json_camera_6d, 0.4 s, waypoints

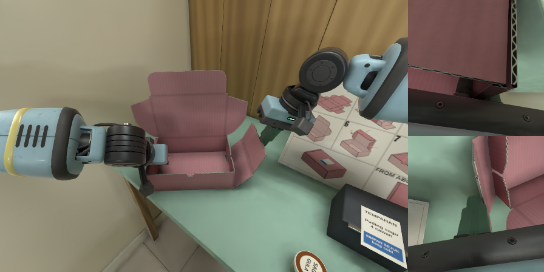R 156 15 453, -29 65 70, -96 -22 -19, 0. L -148 75 526, 1 26 97, -100 4 0, 9. Base. Head 0 38. Camera 411, 0 -79 -62
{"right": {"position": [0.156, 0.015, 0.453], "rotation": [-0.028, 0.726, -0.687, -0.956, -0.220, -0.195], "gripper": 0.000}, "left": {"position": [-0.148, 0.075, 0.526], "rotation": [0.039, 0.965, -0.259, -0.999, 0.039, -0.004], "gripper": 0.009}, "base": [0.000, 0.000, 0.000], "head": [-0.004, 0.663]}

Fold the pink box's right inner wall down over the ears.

{"right": {"position": [0.096, 0.013, 0.451], "rotation": [0.006, 0.673, -0.740, -0.976, -0.157, -0.151], "gripper": 0.045}, "left": {"position": [-0.147, 0.075, 0.526], "rotation": [0.022, 0.966, -0.256, -1.000, 0.021, -0.009], "gripper": 0.000}, "base": [0.000, 0.000, 0.000], "head": [-0.004, 0.663]}
